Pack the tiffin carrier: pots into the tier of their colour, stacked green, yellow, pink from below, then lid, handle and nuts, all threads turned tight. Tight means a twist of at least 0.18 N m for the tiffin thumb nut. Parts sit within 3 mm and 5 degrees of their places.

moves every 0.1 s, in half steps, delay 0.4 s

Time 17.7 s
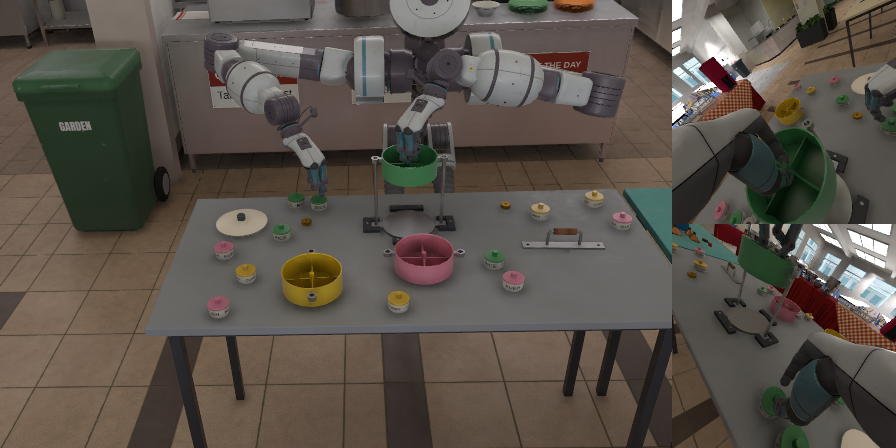C532 R478734679511599500548495412011t521536653i523580655m508554593e395665795 L543698649498600498560503580000t521455653i524428654m509444578e673668680

hold
hold
R498512502t500504500i500496500 L500518500
R498524502502498500500t500505500i500495500 L500540502498500502500e510516503
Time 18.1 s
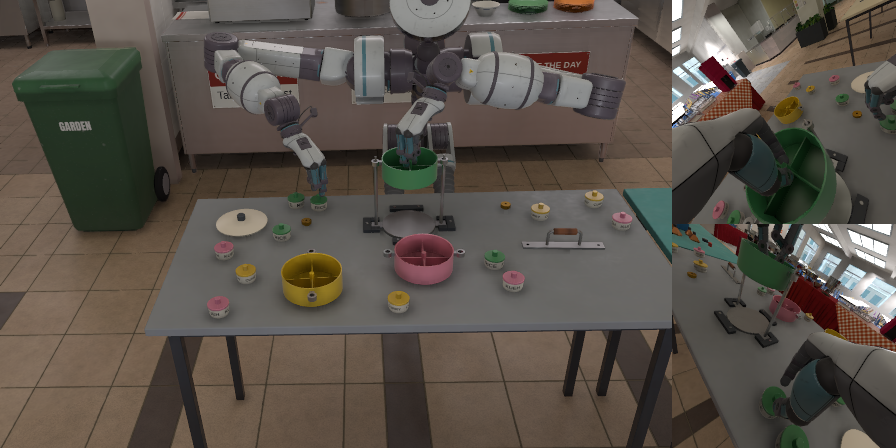C532 R478734679511599500548495412011t521536653i523580655m508554593e395665795 L543699649498600498560503580000t521455653i524428654m509444578e673669680

R500524502t500505500i500495500 L500560500
R500514500t500505500i501495500 L500570500
Rt500504500i501495500 L502578500
R500502500t500504500i501494500 L502578500e504544500
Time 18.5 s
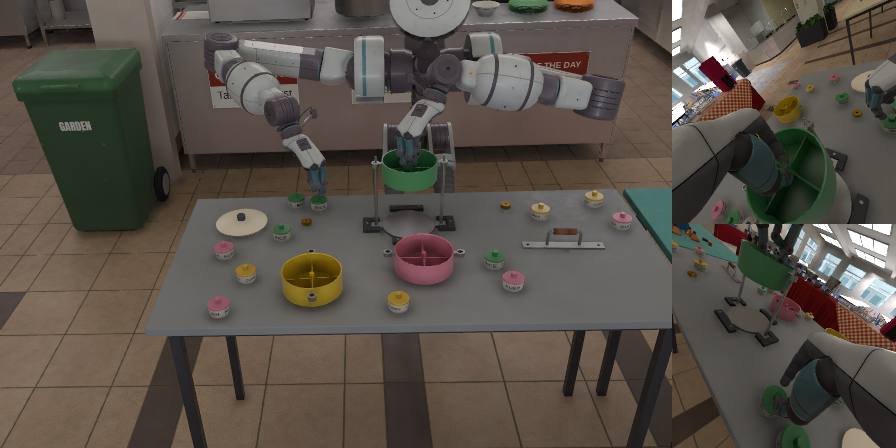C532 R478736679510599500548495413008t521538653i523578655m508554593e395665795 L543702650498600497559504580000t521455653i524428654m509444578e673670680

Rt500502499i500497499 L500578500e504542500
Rt501506498i501494498m500500497 L500574500e506538503
Rt501510497i502490496m500499496 L500562498
Rt501510497m500500496 L500548500
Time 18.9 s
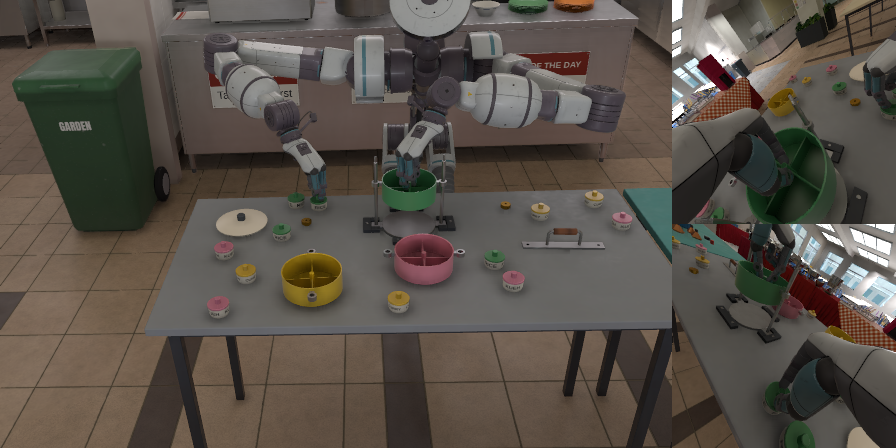C532 R478739679510599501549496413001t522542654i524573656m508554593e395665794 L543718650497600497560504580000t521455653i524428654m509444578e675679680

Rt501511497i501489497m500500496 L500532500
Rm500500496 L500518500
Rm500500496
hold
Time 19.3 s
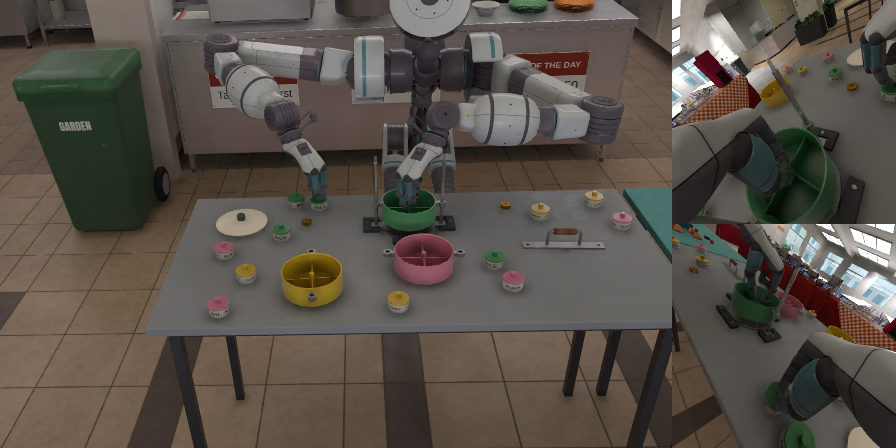C532 R478739679510599501549496413000t522543653i525572655m508554589e395666794 L543733649497600497560504580000t521455653i524428654m509444578e676687681

Rm500500496
R500500500
R500498500m500500496 L500502500t501493498i501506499
R500488500500504500500 L500500500t500498499i500502499
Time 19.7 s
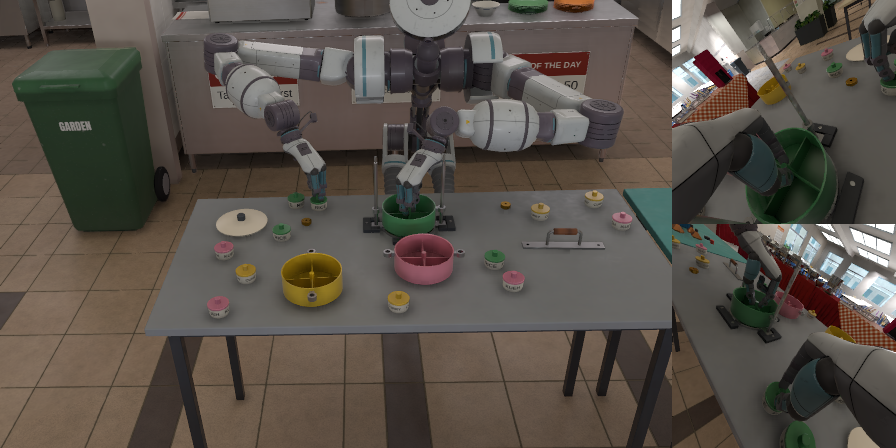C532 R478739679510599501549496413000t521543653i524572655m509554585e395666794 L543736649497600497560505580000t521455653i524428654m509444578e676690681

R504474498500506500500m500501498 L500498500t500501500i500499500
R517452496500510500500 L500498500
R529436491500516500500 L500496500t500501500i500499500
R540436488500520500500
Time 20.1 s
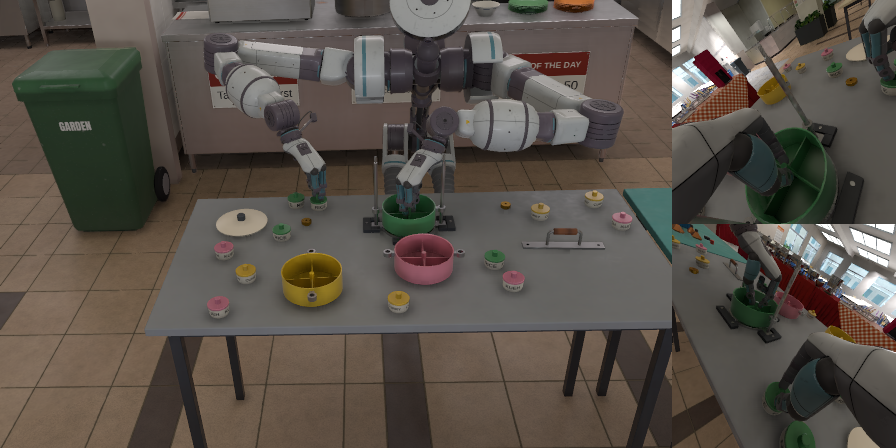C532 R478738679510599501548496413000t521543653i524572655m509554580e395666794 L543736649497600497560505580000t521455653i524428654m509444578e676690681

R546442487500522500500 L500498500t500503500i499497500
R548448485500522500500 L500498500t500508500i499492500m500502503
R546454485500522500500e504620406 L500490500i499492500m500500505
R546458485500522500500e518608389 L500484500i499495500m500501506
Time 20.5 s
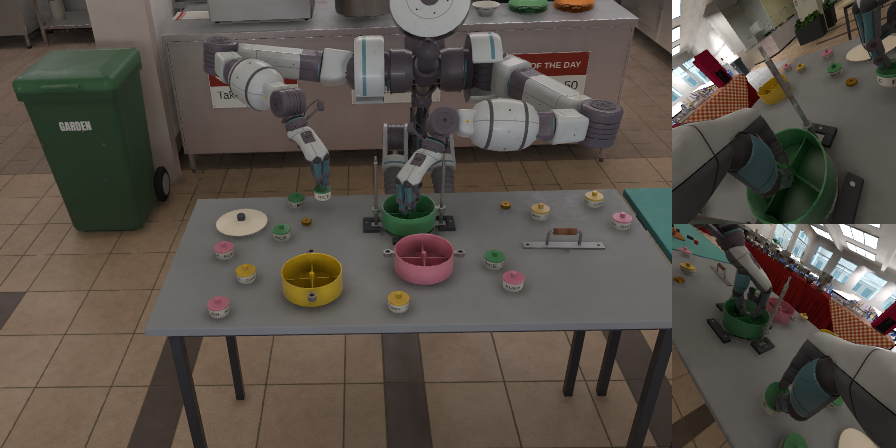C532 R482727678510599500540496408000t521543653i524572655m509555579e394667793 L543736650497600497560504580002t521457653i524426654m509444578e676690681

R552456486500522500500e528596376 L500478500i500499500m500503506
R558458484500524500500 L502470498t500501500m500502506
R563458481502526502500 L505458492m500501505e500470500
R569458479502528502500 L510454483500498500500e506466503
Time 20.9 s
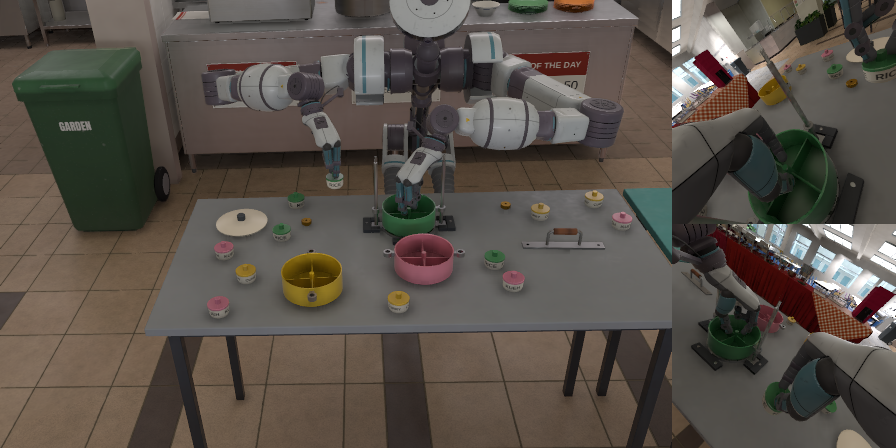C532 R492717675511599498524496403000t521543653i524572655m509555579e394689777 L543734650497600497560504580012t521464653i523418654m509445582e676690681

R577456478500532502500 L518458466m500500503
R581462481500532502500 L525466453500498500500
R574476484502528502500 L532478445m500499502
R566488485502524502500e565460403 L536486444500498500500m500499502
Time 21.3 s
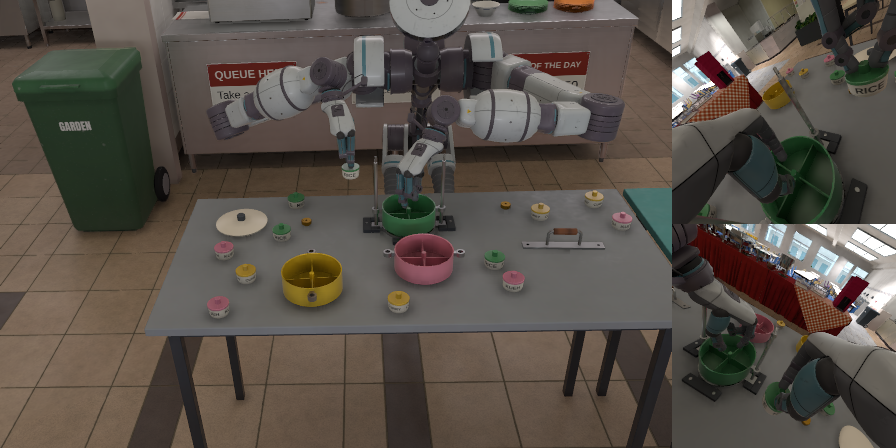C532 R504707671510599496505496400000t521543653i524572655m509555579e402706749 L544727648497600497559504580012t521465653i523418654m509447589e676685681

R562494485502522502500e540416432 L539492442500496500500
R566500483500524502500e539396440 L549498443498496500500
R573510478500526502500e545394441 L561504444498496500500
R575520462500530500500e559402438 L575510440498496502500e541506529
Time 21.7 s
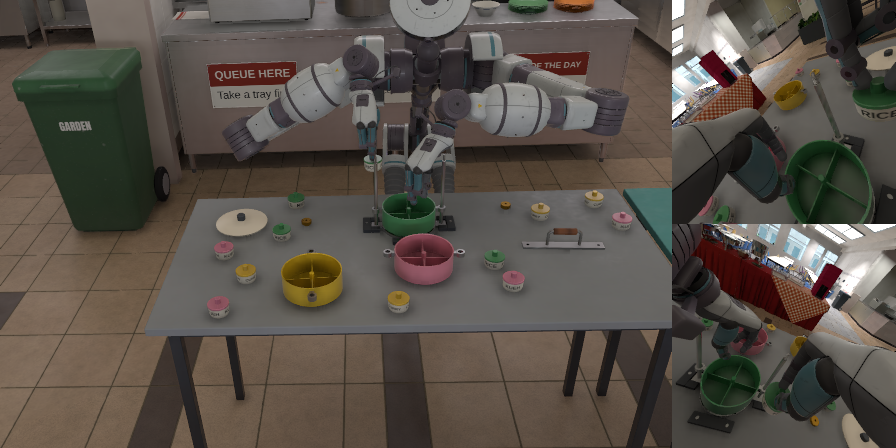C532 R520700667509599494482496402000t521543653i524572655m509555579e421708716 L550721638497600497558504581013t521465653i523418654m509447592e678682682

R573528442500532500500e571418437 L584514435500496502500e543508531
R566536429500532500500e572430446 L586514431500494500500e541510529
R555542426500530500500e567432457 L586514431e535510526
R539548438498524500500e551438472 L582516433498496500500e533510526
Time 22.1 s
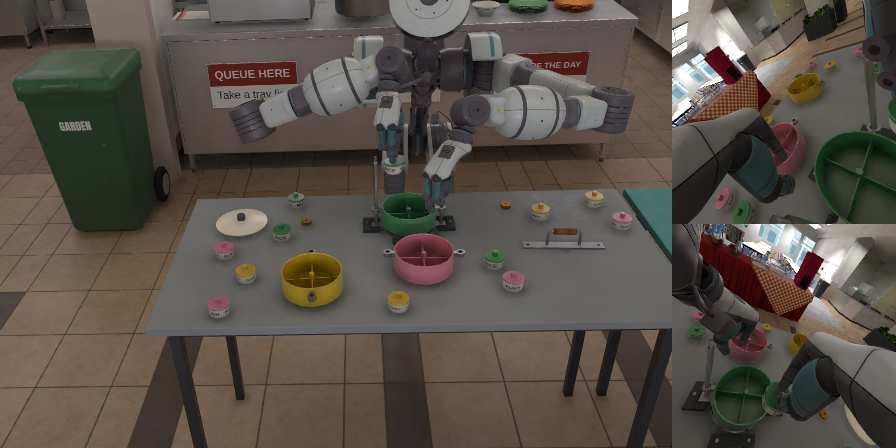C532 R534702663506600493464496407000t521543653i524572655m509555579e431689702 L561721626498600496556504583013t521465653i523418654m509446593e684682686

R525550456498518500500e536448484 L580520436e526512521
R513544475498512498500t503511497e523462492 L568528445e522516519
R505534491498508498500e512476497 L549536459
R502520498e506488499 L529538475
